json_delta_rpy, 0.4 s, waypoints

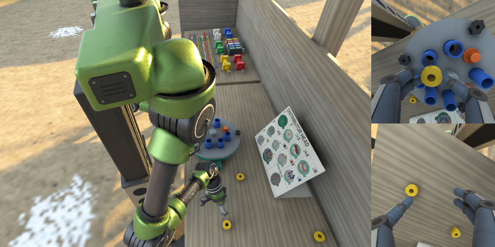R 187 -216 935, 1 1 -100, -28 96 0, 80, tips 0 -49 145, 12 48 146, -12 48 146. L 266 187 1011, -2 -3 -100, 69 72 -4, 29, tips 0 22 143, 12 -24 146, -12 -24 146. Base. Camera 16 -561 1888, 13 68 -72, 96 -26 -7

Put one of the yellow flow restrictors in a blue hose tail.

{"right": {"position": {"x": 0.4, "y": 0.2, "z": 0.0}, "rotation": {"roll": 0.0, "pitch": 0.1, "yaw": 0.0}, "thumb": {"thumb_x": 0.0, "thumb_y": 0.0, "thumb_z": -0.2}, "index": {"index_x": 0.0, "index_y": 0.0, "index_z": -0.3}, "middle": {"middle_x": 0.0, "middle_y": 0.4, "middle_z": 0.0}}, "left": {"position": {"x": -24.2, "y": 2.9, "z": -8.4}, "rotation": {"roll": -0.1, "pitch": 0.4, "yaw": 0.0}, "grip": 0.11, "thumb": {"thumb_x": 0.0, "thumb_y": -34.1, "thumb_z": -17.1}, "index": {"index_x": 0.0, "index_y": 31.9, "index_z": -13.9}, "middle": {"middle_x": 0.0, "middle_y": 31.9, "middle_z": -14.0}}, "base": {"forward": 0.1, "left": 0.0, "turn_left": 0.0}}
